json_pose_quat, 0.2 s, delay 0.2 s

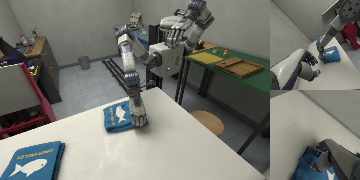R 451 -582 824, -13 5 -99, 94 -30 -14, 31, tips 15 24 124, 21 70 125, 4 70 125, -13 71 122, -28 72 109. L 370 -306 1143, 5 -25 -97, -13 96 -25, 22, tips 15 -28 124, 21 -66 125, 4 -65 125, -13 -67 121, -28 -68 109. Base. Camera 853 -847 1362, -70 42 -58, 54 84 -5
{"right": {"position": [0.451, -0.582, 0.824], "rotation": [0.058, -0.806, -0.587, 0.041], "gripper": 0.031, "thumb": [0.015, 0.024, 0.124], "index": [0.021, 0.070, 0.125], "middle": [0.004, 0.070, 0.125], "ring": [-0.013, 0.071, 0.122], "little": [-0.028, 0.072, 0.109]}, "left": {"position": [0.370, -0.306, 1.143], "rotation": [0.016, -0.067, 0.990, -0.126], "gripper": 0.022, "thumb": [0.015, -0.028, 0.124], "index": [0.021, -0.066, 0.125], "middle": [0.004, -0.065, 0.125], "ring": [-0.013, -0.067, 0.121], "little": [-0.028, -0.068, 0.109]}, "base": [0.000, 0.000, 0.000]}

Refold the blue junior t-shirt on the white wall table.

{"right": {"position": [0.455, -0.583, 0.820], "gripper": 0.024, "thumb": [0.015, 0.031, 0.123], "index": [0.021, 0.067, 0.124], "middle": [0.004, 0.067, 0.124], "ring": [-0.013, 0.065, 0.122], "little": [-0.028, 0.066, 0.109]}, "left": {"gripper": 0.023, "thumb": [0.015, -0.027, 0.124], "index": [0.021, -0.066, 0.126], "middle": [0.004, -0.066, 0.125], "little": [-0.028, -0.067, 0.109]}}
